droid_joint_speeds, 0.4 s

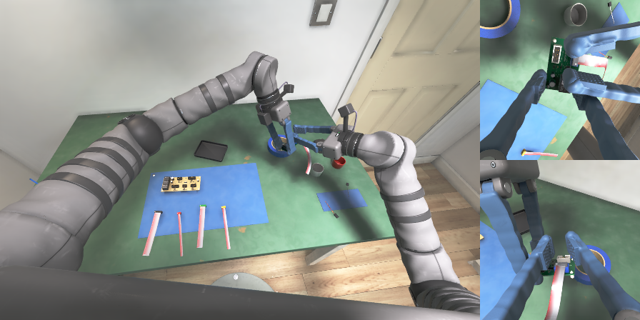R joints 14 31 -9 122 -138 73 -47, 555 -131 192, 60 70 -39, 79 -61 11, 17. L joints 70 8 -66 77 -127 107 -18, 525 -105 154, -19 -41 -89, -69 -59 41, 38. Camera 95 7 620, 61 5 -79, 9 -100 0

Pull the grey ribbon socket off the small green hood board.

[-0.06, 0.00, 0.01, -0.03, 0.07, -0.07, -0.09, 0.86, 0.00, 0.00, 0.00, 0.00, 0.00, 0.00, 0.00, 1.00]
